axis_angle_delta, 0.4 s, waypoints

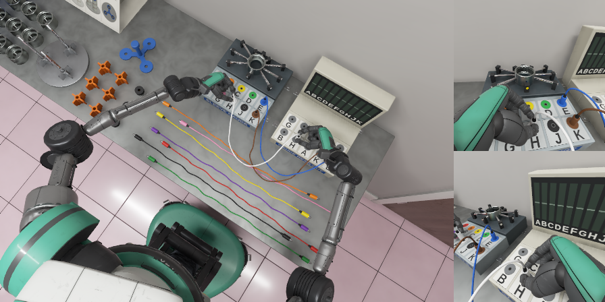R 631 -123 906, -15 64 -75, 97 23 1, 3, tips 16 34 124, 16 59 125, 7 45 66, -10 41 59, -22 41 53. L 632 153 907, 9 -65 -75, -99 -12 -1, 2, tips 15 -34 125, 16 -58 126, 7 -44 66, -10 -42 59, -21 -41 53. Base. Camera 274 -58 1877, 18 12 -98, 54 -84 0

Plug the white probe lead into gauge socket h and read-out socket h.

right position: -0.1 -0.1 -0.6; rotation: -0.70 0.70 -0.17 0.2; gripper: 0.0; thumb: 0.0 0.8 -0.2; index: 0.1 -0.8 -0.2; middle: 0.0 0.0 0.0; ring: 0.0 0.1 -0.1; little: 0.0 0.1 -0.1
left position: 0.0 0.0 -0.6; rotation: 0.81 0.59 0.01 0.6; gripper: 0.0; thumb: 0.0 -0.9 -0.3; index: 0.1 0.7 -0.2; middle: 0.0 0.0 0.1; ring: 0.0 0.0 0.0; little: 0.0 0.0 0.1
base: 0.0 0.0 0.0
